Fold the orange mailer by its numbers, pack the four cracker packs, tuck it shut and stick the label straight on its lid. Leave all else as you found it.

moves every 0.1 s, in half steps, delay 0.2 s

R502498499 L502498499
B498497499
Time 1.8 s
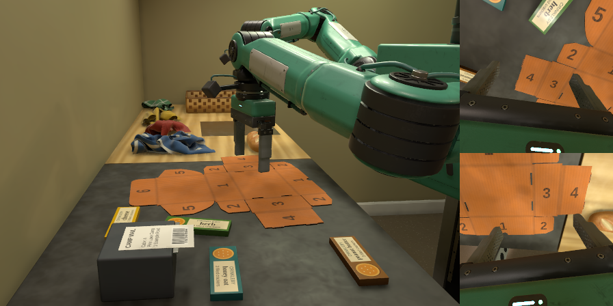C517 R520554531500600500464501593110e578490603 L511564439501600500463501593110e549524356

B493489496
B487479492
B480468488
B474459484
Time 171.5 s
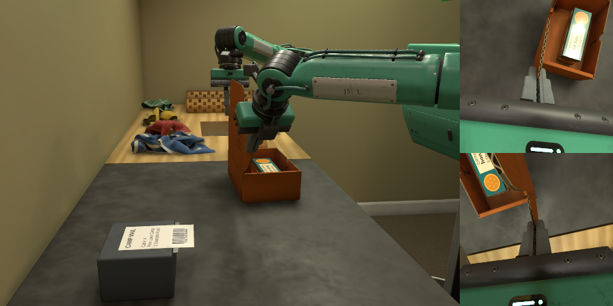C517 R502556531498598479400498500002e557522616 L513563459478579557594502534002e609516385

R521500497497536504500 L518500511499464504500
R519500497497536504500 L518502511499464506500
R519500495497536506500e503492507 L518502511501464506500
R521500495497536506500 L518502513501464506500
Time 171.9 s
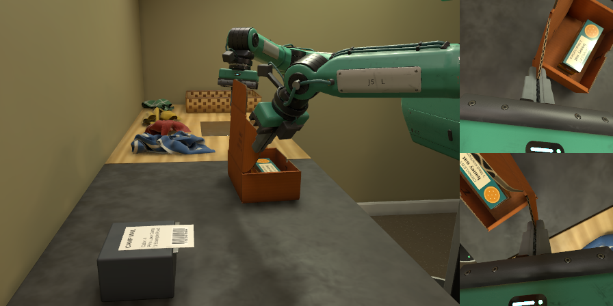C517 R506556531489597479404495526002e559522621 L517563460460578549582505557002e615510381

R519500495495536503500 L518504515501464506500
R519500495495536503500 L516504515501466506500
R517500493495536503500 L514504514501466506500
R518502491495536505500 L514504514501464506500e483486517
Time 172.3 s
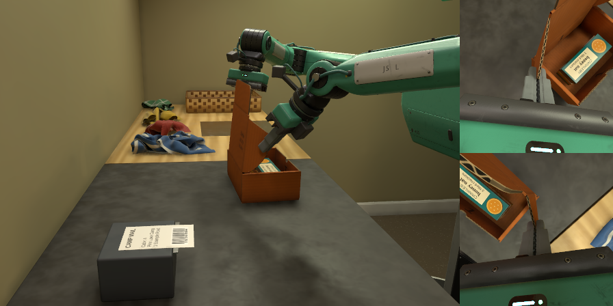C517 R509557529480596480414492550002e560521623 L520563463445575538563508577002e618503381

R518502491493536505500 L513506516503464507500e477494518
R518502491493536505500 L511506516503464507500
R516502490493534505500 L510506516503466507500
R516504489493534507500 L510508516503466509500
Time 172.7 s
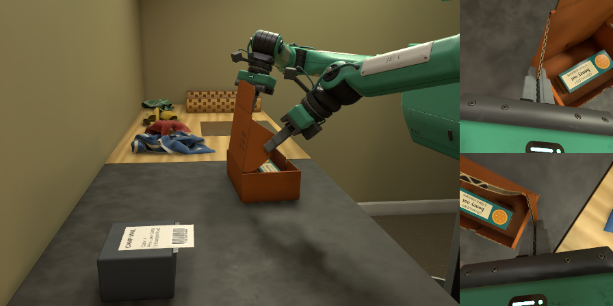C517 R513558528471594483430491571002e560521624 L523564466433571524541509591002e617500383

R516504489491534507500 L509508518503464509500
R516504489491534507500e496500489 L507508517505464509500
R514502488491534505500e494496485 L505508517505466509500
R512502488491534507500e493496481 L505508517507466509500
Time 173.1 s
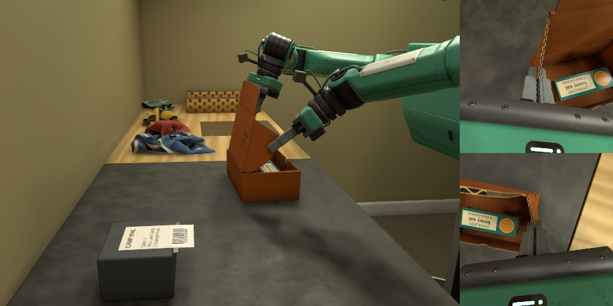C517 R516559526462592487451493587002e559521622 L525565469424565508516508598002e610503387

R514504488488534508500 L505510517506466511500
R516506489488532512500 L506512515506468515500e454518545
R516508489487530514500 L506514515505470517500e456520543
R516510489487528516500 L508516513505472519500
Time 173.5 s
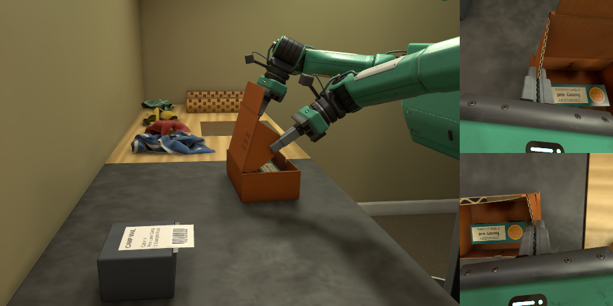C517 R518560523454589491475497597002e558520620 L526566473420559491491503600002e601506395

R517514493488520522500 L509520510502478523500
R519520497491510529500 L511524506497488528500
R520524503495500532500 L512528502493498531500e476536524
R517522505497494530510 L512526498489504529500
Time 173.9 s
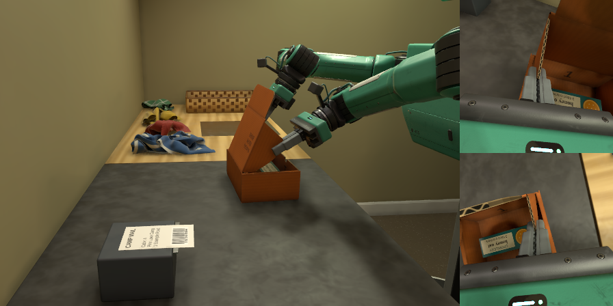C517 R521563521442581493495504600002e557523618 L527569476414546478473495596002e593511403

R513512504501492520509 L509518493489508518500
R508506503505492507500 L505510493489510506500
L503502492492508497500
R502498500
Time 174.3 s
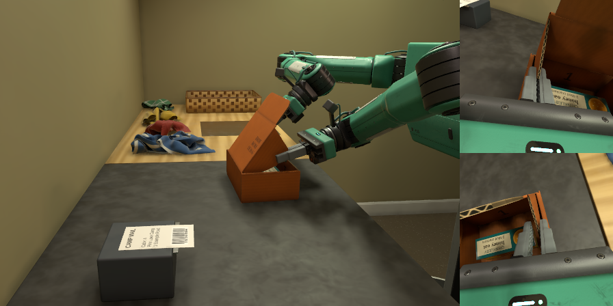C517 R524567522426567490491506599011e558527620 L529573476406527478476495597002e590517405

hold
hold
hold
hold
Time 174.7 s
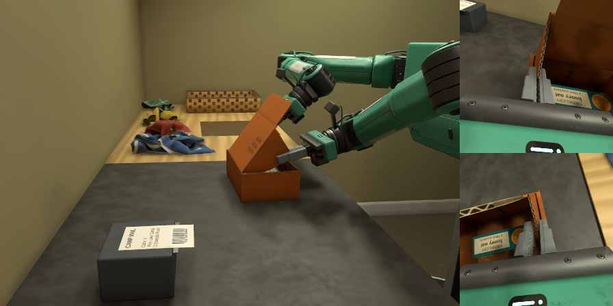C517 R524567522427567489489504599011e558526621 L529573475405527481480499598002e591516404

hold
hold
R500498498
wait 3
R502498500502496502511
R506494503504492501514
R531468511504492499500
R554442519503492496508e512462522
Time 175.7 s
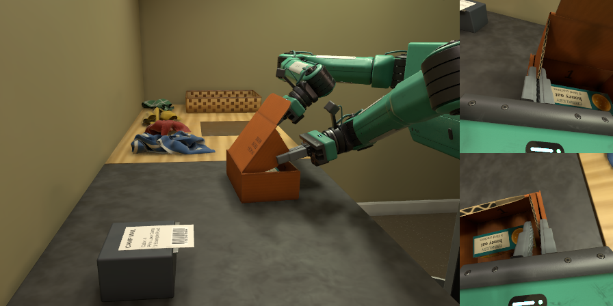C517 R524567522426567489487503599023e558526621 L529573475405527481480499598002e591516404

R548436530505484493500
R526446539508474487507
R510454546511468484500
R506454546511468482507
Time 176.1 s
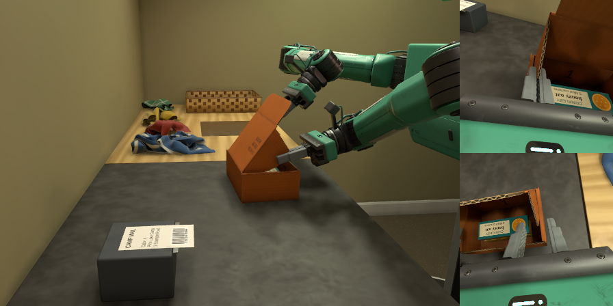C517 R532557527430570484478500597040e561520626 L529573475405527481480499598002e592516404

R503454541511468482500
R501458533511468484508 L500502498
R490460521511468484500
R483462507511466484509
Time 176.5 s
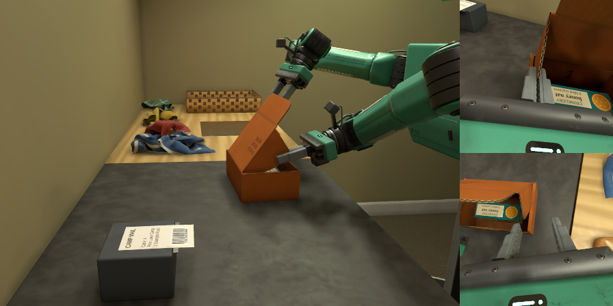C517 R533548536445580475455497589055e569515640 L529573475405527481480499598002e592516404

R473462491511466484500
R465464480511468484509
R460466471511468484500e472480451
R459468469511468486508
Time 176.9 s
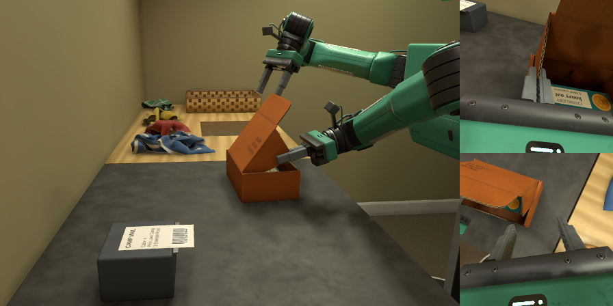C517 R528540537462588471435497576072e571513642 L529573475405527481480499598002e592516404

R459468469511468486500
R459470469511468484507
R461474465513468484500
R470482462513468486504
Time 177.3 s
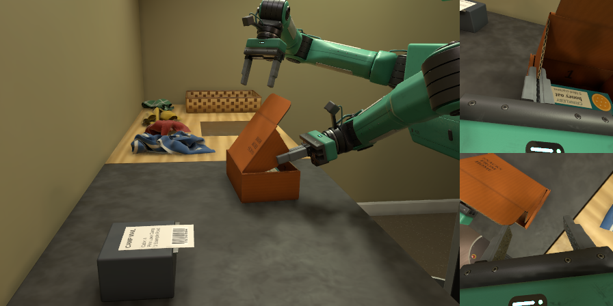C517 R519533530480593471419501558088e565509631 L529573475405527481480499598002e592516404

R483494457511468486500
R494506452511468486500
R503514446511468484500
R508520442511468484503e481498410
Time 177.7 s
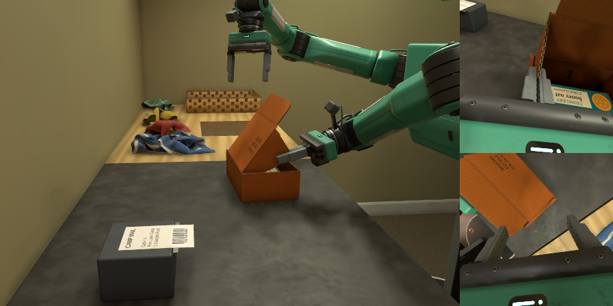C517 R514531522498597476408507538092e559507615 L529573475405527481480499598002e592516404

R510524443511468486500
R509522445511468486500
R511524445511468484500
R512524443511468484504
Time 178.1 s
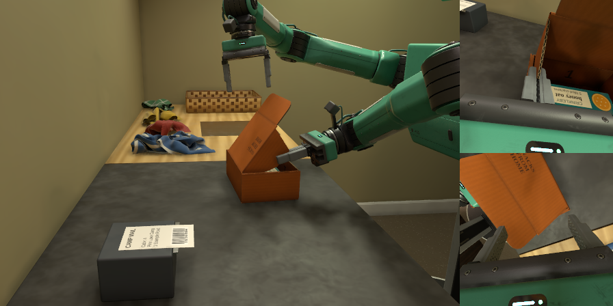C517 R515535510514598485403516516095e555506597 L529573475405527481480499598002e592516404

R512524443511468484500e504502391
R511522445511468486500e513490389
R510516455508474489500e515490401
R508512467506480491500
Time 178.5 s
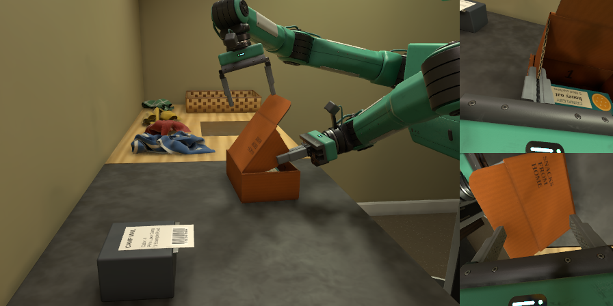C517 R516540498529596498404529495099e554508576 L529573475405527481480499598002e592516404

R505506485
R503504496502496500500
hold
R504498503500500500500
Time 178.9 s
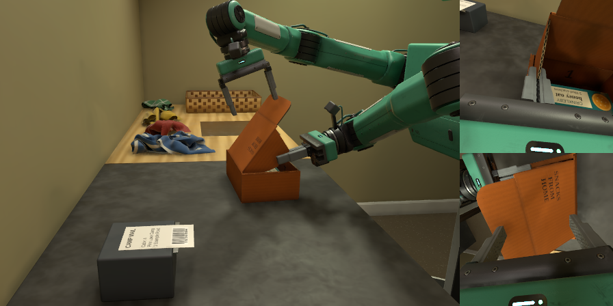C517 R517543492534594505407534485099e557507561 L529573475405527482480499598002e592516404

R504500503
R513512506500498498500
R525526508e492508523
R531534511500498498500e492504533
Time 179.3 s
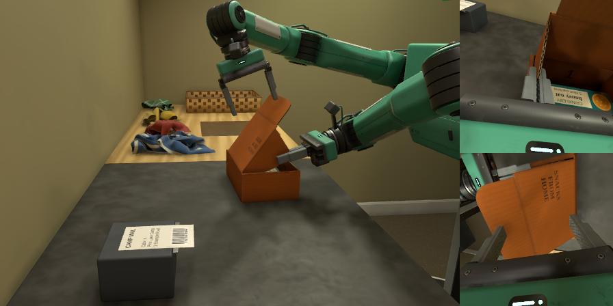C517 R518543492534594506407534484099e557507561 L529573475405527481480499598002e592516404

R529534511500498498500e493506527
R521540508
R515546507500498500494
R507550505
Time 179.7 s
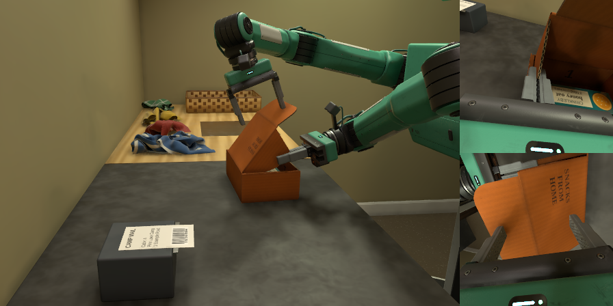C517 R523550493535593507408536483099e555508567 L529573475405526482481499598002e591516404

R499550504500500502480 L500500500500498498500
R492544501
R484536497499500504484
R482524497
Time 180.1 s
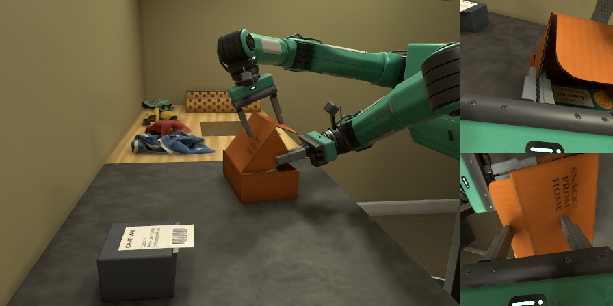C517 R525559494536593507409537483075e554513570 L529574475406526480479500598002e591516404

R488520498
hold
R496510501
hold
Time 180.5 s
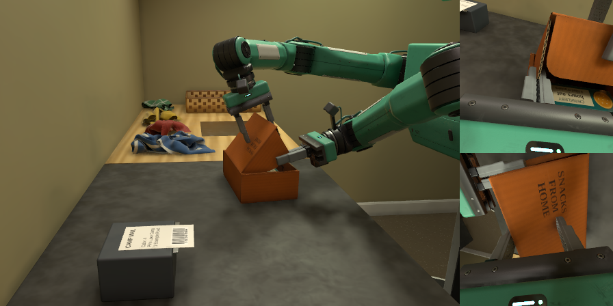C517 R522562493535593507408536482061e554515567 L529574475406527480479500598002e591516404

L502498502502500500510
L502498502500500500509
L498498502500500500514
L496498501
L498496502500498498500e497492508
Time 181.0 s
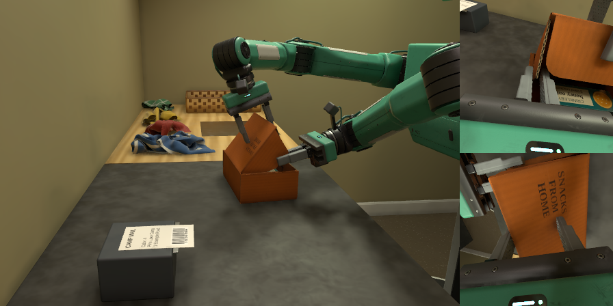C517 R521562493535593507408536482061e554516567 L529574475406527480479500598011e591516404

L513490504501498496500
L529482509501500494500
L541480509501500494500
L540478505497500493500e507482493
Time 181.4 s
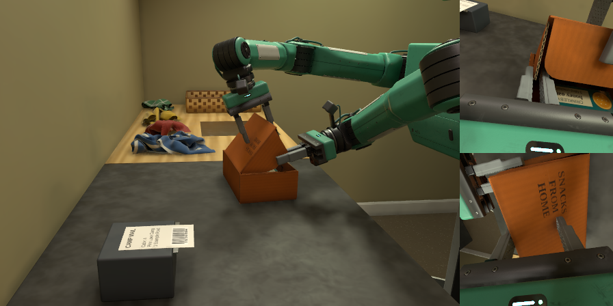C517 R521563493535593507408536482061e554515567 L529573475406528479478500598011e591515405

L537478476485504495500e522468479
R500508502499500504500 L532476443472508497503e544458457
R504516503498500514500e496494526 L529480424466510498500e558456445
R512522504496502526500e494488548 L527480421464510498500e568478434
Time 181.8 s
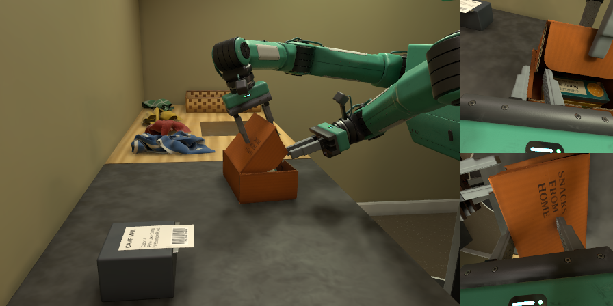C517 R521563493535593507408536482061e554516567 L537569475407531479480504598022e593511403

R515526507494502534500e495488556 L525480425462510498500e576504422
R515528507494500536503e497492552 L517484424462510498500e582526421
R513526504494500534500e498492546 L498490427464510498500e581536428
R513526504492500533500e499490540 L477500431464510498500e571542441
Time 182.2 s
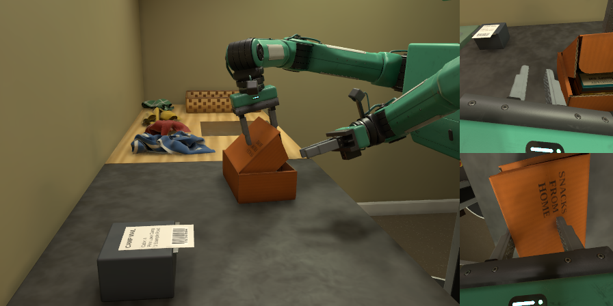C517 R523566494519598504404520482061e553513576 L543565458406528479488530595025e607506389

R513526504492500533500 L458508434462510498500e556544457
R515526507494500534505 L450510437462510498500e546540467
R513526506494500534500 L447510438464510498500e539532474
R512524504495500530509 L447512438464510498500e534528477
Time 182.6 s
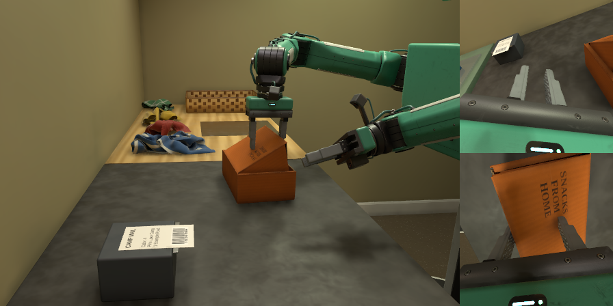C517 R526571494494600499402494481065e553510585 L539565443405524479495554584025e622514376

R513514504497500506500 L447512440464510498500
R518504503503500480510 L447512440464510498500e518512489
R517502505506500466500 L447510440462510498500
R520500503506498466500 L447512440462510498500e509510493
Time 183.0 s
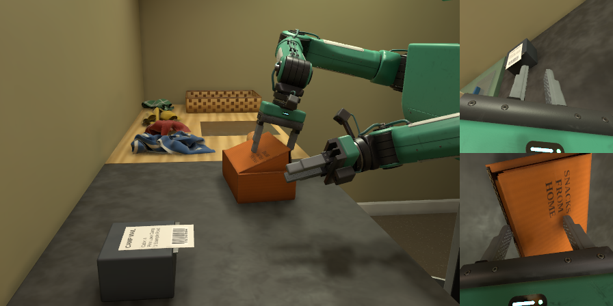C517 R528575495477597496405476482080e554508589 L528568430404520481502574567025e630519371

R519506505504498474500 L449510441464510498500e507516495
R519512505503500484495 L449510439464510498500
R517518505 L449510439464510498500
R513518504500500498500 L447510440464510498500
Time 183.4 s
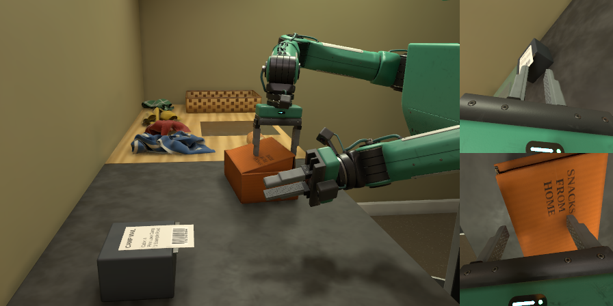C517 R532576495496600499402496481090e553512587 L516571417403517483508589544025e632522370

R510514504 L447512440464510498500e491518503
R506510503 L449512441464510498500e485522506
R502508502 L456510448470508499500e483514507
R497502504500500498477 L466504462478506500500e478502510
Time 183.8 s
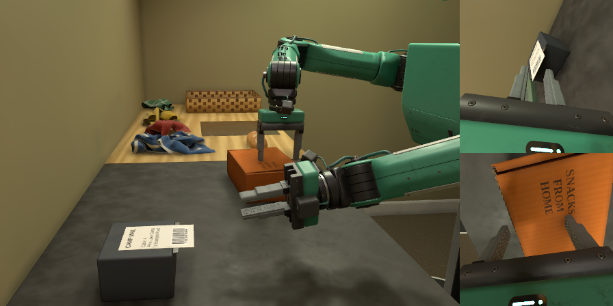C517 R534579496498600500402498481086e553514587 L505573404402515486512598518025e631523370

R478474509 L483504481488504500500e485502508
R455440515501500496460 Le493504503
R439422522498500498476
R434430529500500498471 L504496503
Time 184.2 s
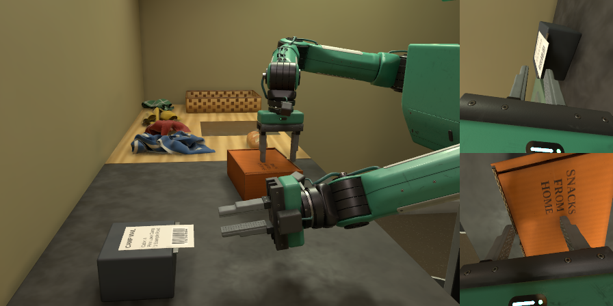C517 R532578496499600500402499481063e553514587 L497576395401513489513599501025e629525371

R427438536
R427442536500500500482e503480492
R440452530e503484492
R455464525e502490490
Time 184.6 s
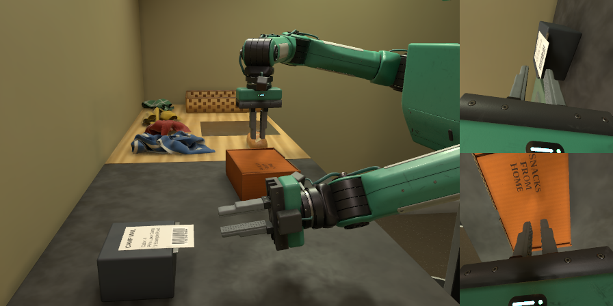C517 R518564501500600500402500481014e554509588 L497576395401513489513599501025e629525371

R477480514
R493492507
hold
R502498502
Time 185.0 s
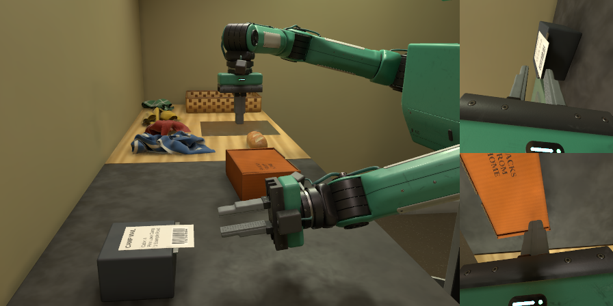C517 R508556506500600500402500481000e554506587 L497576395401513489513599501025e629525371

hold
hold
L501496504
R501498504
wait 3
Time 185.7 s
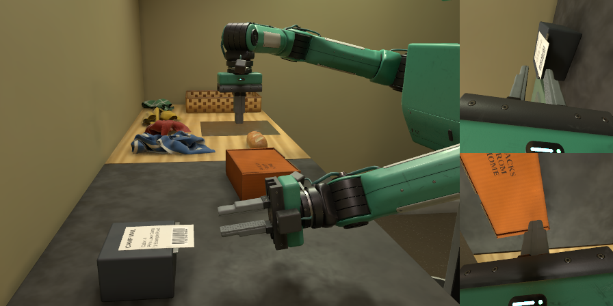C517 R508556506500600500402500481000e554506587 L497576395401513489513599501025e629525371

L485508508
L466518510
L456518511
L459510505500500498500
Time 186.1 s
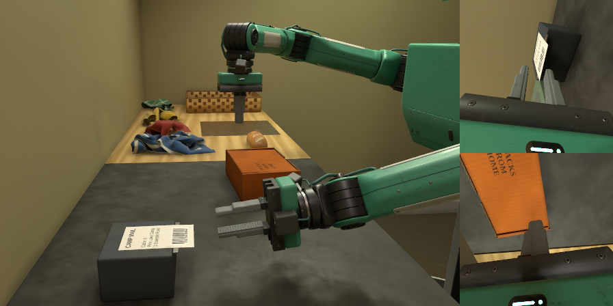C517 R508556506500600500402500481000e554506588 L495577396401513489513599501025e628525372

L464504500
L468500499e464504522
L480498499
hold
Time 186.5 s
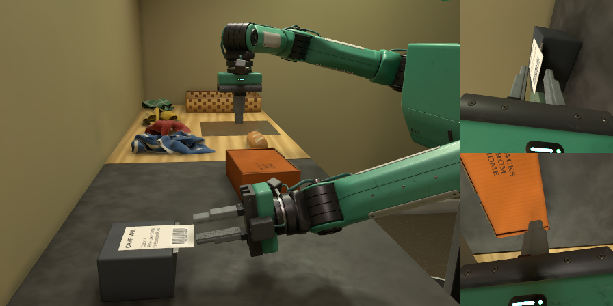C517 R508556506500600500402500481000e554506588 L486580396402514489514599501025e620528376

hold
L504496503500500500488
hold
L502498502
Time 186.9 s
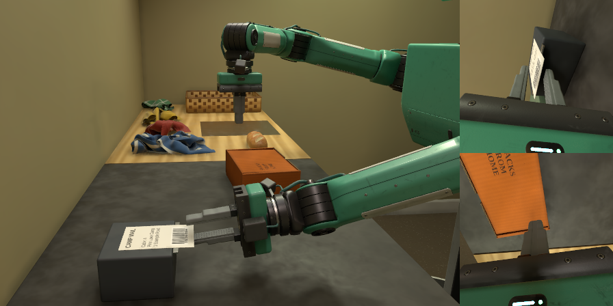C517 R508556506500600500402500481000e554506588 L484580396402514489514599501025e617528378

hold
hold
L502496502500500502487
hold
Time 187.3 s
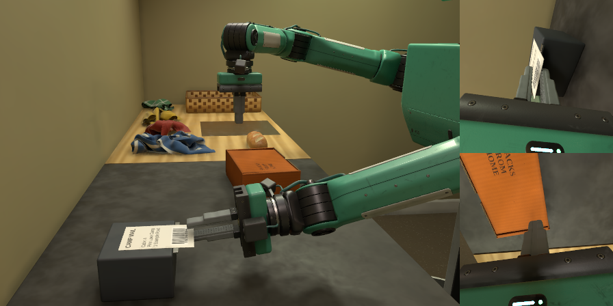C517 R508556506500600500402500481000e554506588 L484580396402514489514599501013e617528378

hold
hold
L504484503
L504472503
L508464503
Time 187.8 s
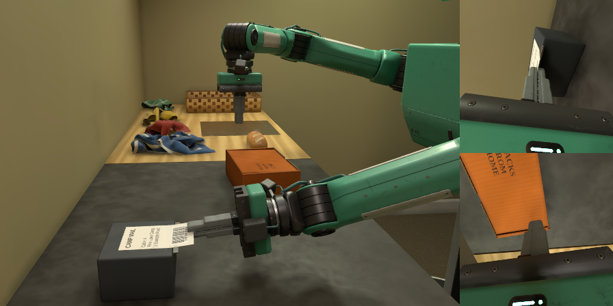C517 R508556506500600500402500481000e554506588 L484580396401513489513599501000e618528378

L510462504
L516448503
L522442512e517462493
L533456546e511462498
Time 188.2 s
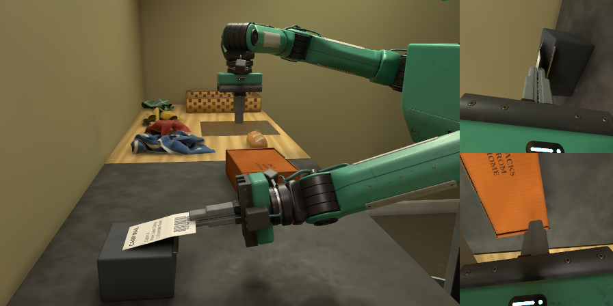C517 R508556506500600500402500481000e554506588 L485574396402513489513599501000e619525376

L541480584498498500500e495482505
L543498605e487504508
L541500606500498500500
L541498604500498500500
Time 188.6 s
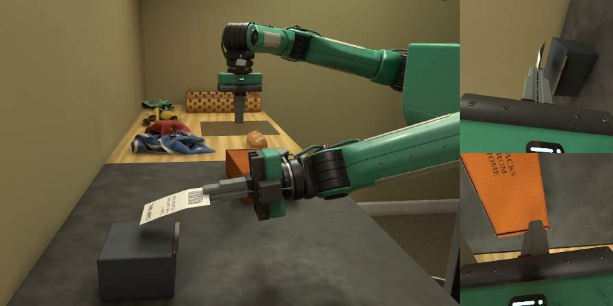C517 R508556506500600500402500481000e554506588 L491566404402514489513599501000e622518375

L543496605500496500500
L543498607e457496529
L543498607500498500500e452496534
L543498605500498500500e446498542
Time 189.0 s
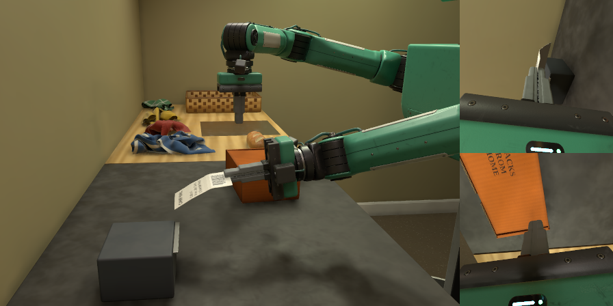C517 R508556506500600500402500481000e554506587 L500566426402514486514599501000e618519378

L543500605500498500500e443502547
L541498604500498500500
L543498605500498500500
L543498605500496500500e436508564
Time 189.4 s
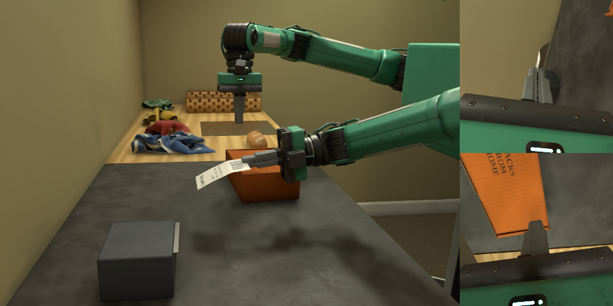C517 R508556506500600500402500481000e554506587 L509566448402514485514599502000e608518386

L543500605e435508572
L541496606e439510575
L543498605500498500500e440514581
L543498605500496500500e440516591
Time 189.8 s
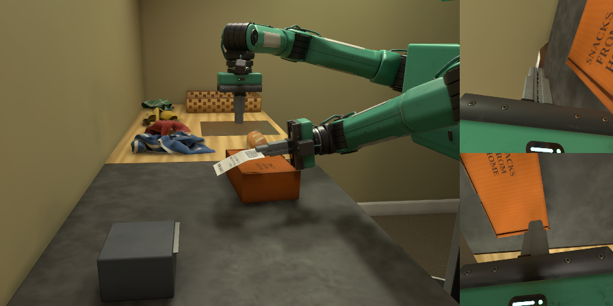C517 R508556506500600500402500481000e554506587 L517566469402514483514599502000e595519398

L543498605
L537504604500498500500e451522599
L530510600500498500500e456514606
L516518584e466512592
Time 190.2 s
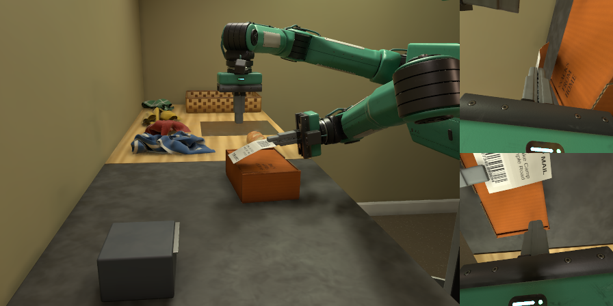C517 R508556507500600500402500481000e554506587 L526566491403514481514599502000e583522416

L504522561
L499516532
hold
hold
